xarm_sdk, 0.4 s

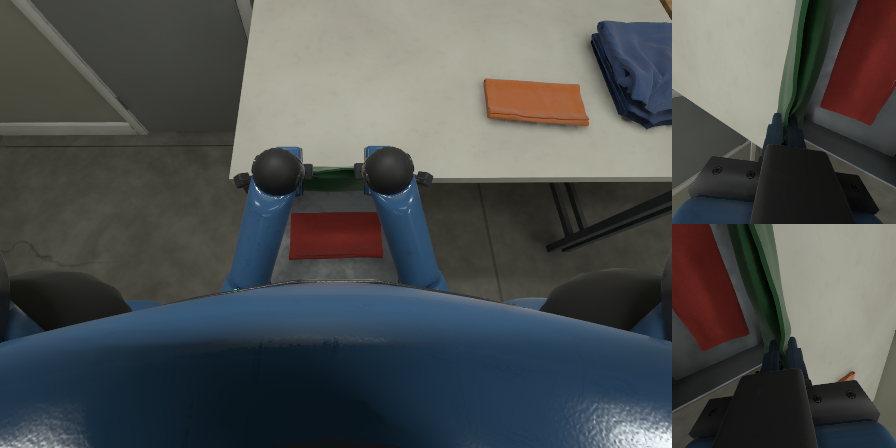R 449 -83 925, 52 0 -86, 86 0 52, 12. L 449 92 924, 52 0 -86, -86 0 -52, 9. Base. Head 0 69. Camera 86 0 1525, 36 0 -93, 0 -100 0
right.set_servo_cartesian([449.3, -83.2, 924.8, 148.9, 0.1, 90.3])
right.set_gripper_position(110)
left.set_servo_cartesian([448.6, 92.4, 923.8, -148.8, 0.0, -90.0])
left.set_gripper_position(84)
base.move(0.0, 0.0, 0.0)
head.move(-0.1, 68.8)

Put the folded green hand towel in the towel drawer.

right.set_servo_cartesian([443.4, -82.9, 877.6, 152.8, 0.1, 90.3])
right.set_gripper_position(68)
left.set_servo_cartesian([442.9, 92.3, 877.0, -152.7, 0.1, -90.0])
left.set_gripper_position(49)
base.move(0.0, 0.2, 0.0)
